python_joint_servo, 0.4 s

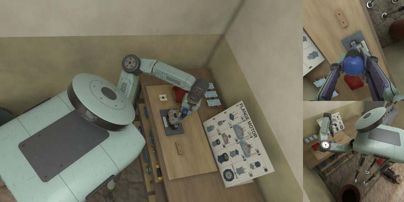R joints -43 116 65 109 57 102 72, 593 -141 239, 0 0 -100, -53 85 0, 31. Torso joints 600. Base. Camera -134 -335 1341, 48 27 -83, 71 -67 19
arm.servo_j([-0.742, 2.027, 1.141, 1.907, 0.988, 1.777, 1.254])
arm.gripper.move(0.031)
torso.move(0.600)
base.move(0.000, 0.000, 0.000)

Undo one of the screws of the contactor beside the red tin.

arm.servo_j([-0.728, 2.030, 1.156, 1.892, 0.998, 1.775, 0.289])
arm.gripper.move(0.022)
